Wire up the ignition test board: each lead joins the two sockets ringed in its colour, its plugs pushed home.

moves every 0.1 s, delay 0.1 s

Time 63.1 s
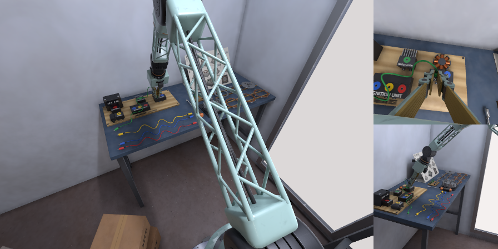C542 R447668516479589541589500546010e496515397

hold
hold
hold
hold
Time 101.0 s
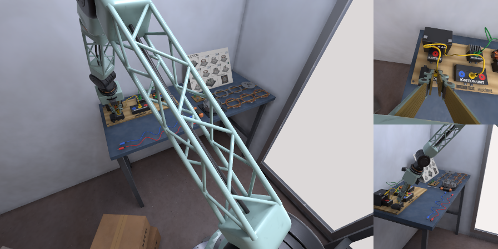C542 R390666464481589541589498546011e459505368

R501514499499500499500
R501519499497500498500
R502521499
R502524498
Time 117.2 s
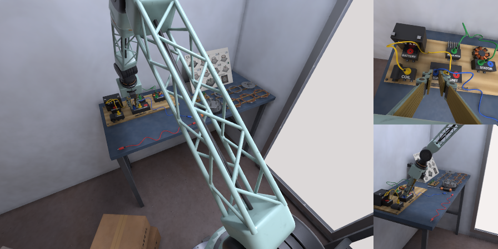C542 R414663478483592536589498546020e475503376

R518469492492495490500
R523471492489494488525
R527475493488493486500
R531479494488492485500
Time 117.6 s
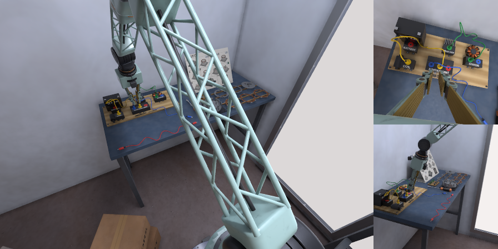C542 R423650475495597523584492554029e478498374

R534485496488492485500
R536489498487493485500
R538493499487493484500
R538496499488493484500
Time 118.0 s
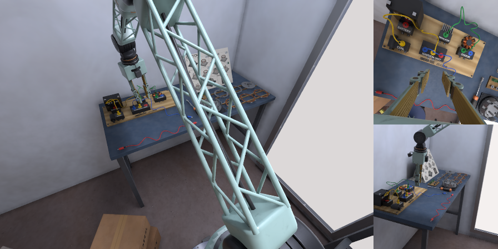C542 R438645473513599507575486565045e479502379

R539500499488493484500
R539501500488493484500
R539505501488492484500
R538506501488492484500
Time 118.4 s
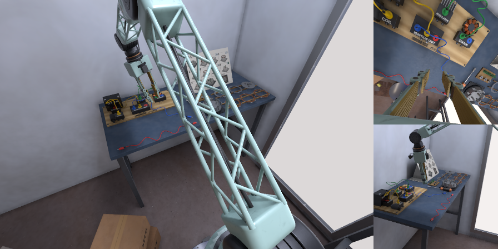C542 R454645473532595494564483575046e479512386

R538508500488492483500
R538510501488492483500
R537512501489492484500
R537514502489492484500
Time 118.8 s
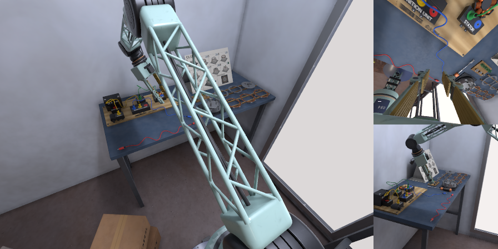C542 R470648474552584484551485585045e476525394

R535516501489492483500
R534518501488492483500
R534519501488492483500
R533522501489492484500
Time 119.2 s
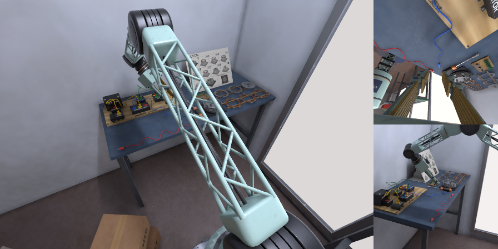C542 R484655474570568478539490592045e474541402

R530525501489492484500
R527526500489492484500
R522527500491493486500
R517524500493494489500
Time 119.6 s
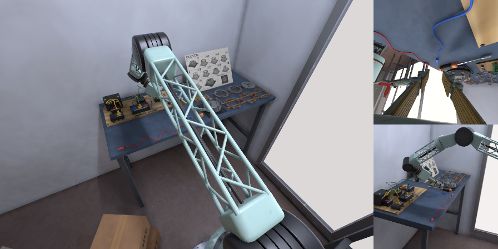C542 R495665475583550477528498596045e471558407

R511517499496496493500
R506512499498498497500
R502505499
hold
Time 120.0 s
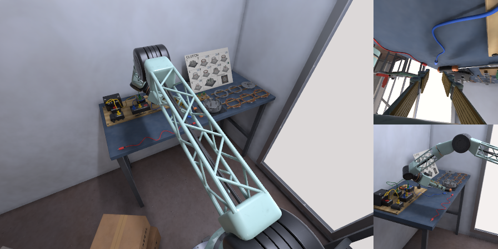C542 R498670474587544477525500597046e470565408

R501501500
hold
hold
hold
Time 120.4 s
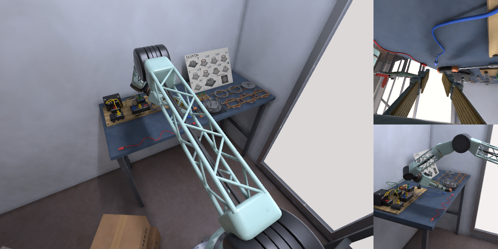C542 R499671474587544478525500597046e470565408

hold
R501503500500500500477
R502507499
R503513497
R504516496500499500500
R505515496
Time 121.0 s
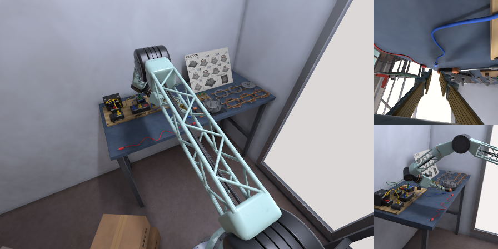C542 R500674474587544478525500597022e470567409

R505512497
R504510499
R503509500
R502506500
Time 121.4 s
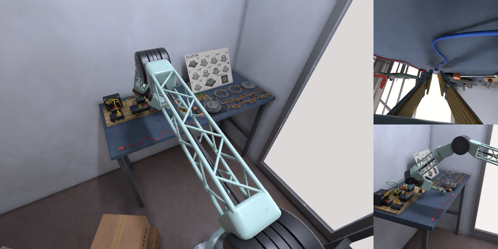C542 R502680473587544478524500597023e471569410

R502504499
R501502499
hold
R500502500500500500490
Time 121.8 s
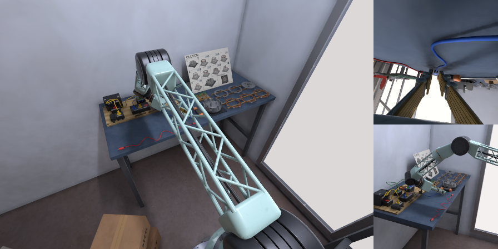C542 R502681473587544478524500597022e471569410

R500502500500500500490
R500502500500500500490
R501502500500500500481
hold
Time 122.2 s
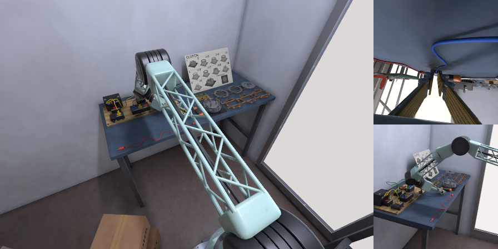C542 R502681472587543478524500597012e471569410

hold
hold
hold
hold
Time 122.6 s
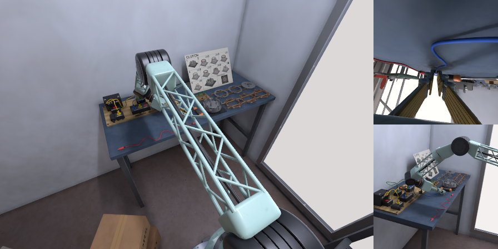C542 R502681472587543478524500597011e471570410

hold
R500496501500500501500
R500490501502501503500
R498480502505503506500
R496472504507505510500
R493469506509507513500
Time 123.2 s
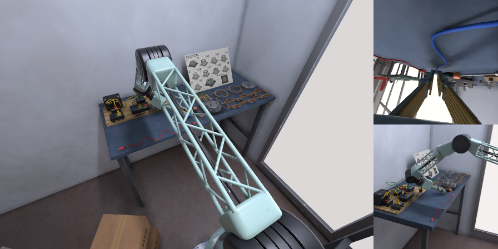C542 R502675473585548478526497596011e473559408

R492468508510508515500
R490470510511508515500
R489471513511508516500
R486473515511508516500
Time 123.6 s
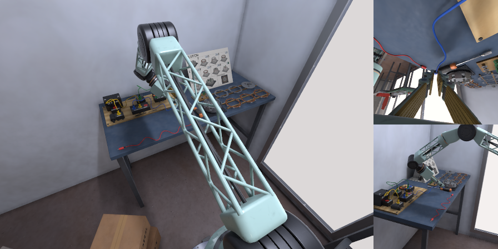C542 R498663477571567479538489592011e481539404

R484475517511508516500
R482478518512508515500
R482479520512508515500
R481481521512507515500
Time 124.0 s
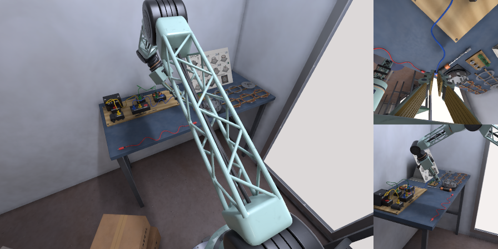C542 R491652484553583484551484584011e488526401

R480483522512507516500
R479486523512508516500
R478488524512507516500
R477490524512507516500
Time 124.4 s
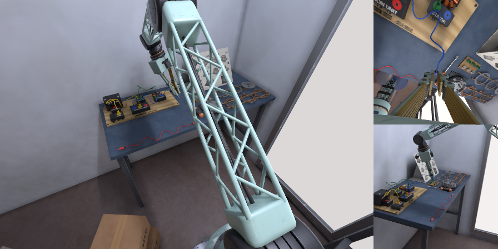C542 R483645493534594494564482575011e494517398

R477492524512507516500
R477495526513507516500
R477498526513507516500
R477501525513507516500
